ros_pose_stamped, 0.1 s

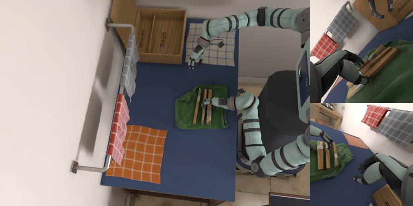R 513 -162 90, -7 34 -94, 75 64 17, 18, tips 13 24 105, 18 55 105, 4 55 105. L 439 17 29, 47 0 -88, -88 0 -47, 41, tips 13 -13 105, 18 -66 106, 3 -67 106. Base. Camera 519 560 1364, 13 -37 -92, -99 -12 -9
right_pose: {position: {x: 0.5135, y: -0.1619, z: 0.0902}, orientation: {x: -0.401, y: -0.899, z: -0.143, w: 0.104}}
right_gripper: {position: 0.0183}
right_thumb: {thumb_x: 0.0127, thumb_y: 0.0238, thumb_z: 0.1047}
right_index: {index_x: 0.0178, index_y: 0.0546, index_z: 0.1052}
right_middle: {middle_x: 0.0037, middle_y: 0.0547, middle_z: 0.1051}
left_pose: {position: {x: 0.4393, y: 0.0173, z: 0.0286}, orientation: {x: -0.686, y: 0.686, z: -0.171, w: 0.170}}
left_gripper: {position: 0.0412}
left_thumb: {thumb_x: 0.0127, thumb_y: -0.0127, thumb_z: 0.1051}
left_index: {index_x: 0.0182, index_y: -0.0663, index_z: 0.1055}
left_middle: {middle_x: 0.0034, middle_y: -0.0666, middle_z: 0.1055}
base: {forward: 0.0000, left: 0.0000, turn_left: 0.000}

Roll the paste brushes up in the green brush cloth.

right_gripper: {position: 0.0184}
right_thumb: {thumb_x: 0.0127, thumb_y: 0.0239, thumb_z: 0.1047}
right_index: {index_x: 0.0173, index_y: 0.0545, index_z: 0.1056}
right_middle: {middle_x: 0.0037, middle_y: 0.0547, middle_z: 0.1052}
left_pose: {position: {x: 0.4471, y: 0.0177, z: 0.0281}, orientation: {x: -0.686, y: 0.686, z: -0.171, w: 0.170}}
left_gripper: {position: 0.0415}
left_thumb: {thumb_x: 0.0129, thumb_y: -0.0126, thumb_z: 0.1051}
left_index: {index_x: 0.0181, index_y: -0.0665, index_z: 0.1055}
left_middle: {middle_x: 0.0034, middle_y: -0.0673, middle_z: 0.1055}
base: {forward: 0.0000, left: 0.0001, turn_left: 0.000}
